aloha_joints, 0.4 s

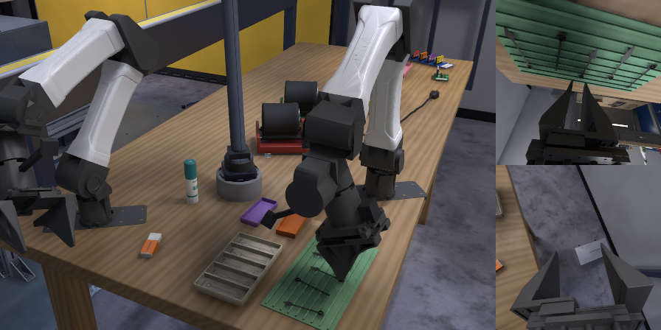R joints -43 -39 151 39 50 97, 299 -326 122, 70 22 -67, 60 -69 40, 75. L joints 40 13 111 56 116 90, 327 123 31, 29 33 -90, -77 64 -1, 20. Camera 915 -124 557, -87 14 -47, 16 99 -1
[0.697, 0.222, 1.934, 0.975, 2.025, 1.570, 0.27, -0.744, -0.680, 2.633, 0.689, 0.874, 1.701, 1.00]

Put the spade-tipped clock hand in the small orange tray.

[0.693, 0.242, 1.969, 0.927, 2.022, 1.578, 0.27, -0.744, -0.680, 2.633, 0.689, 0.874, 1.701, 1.00]
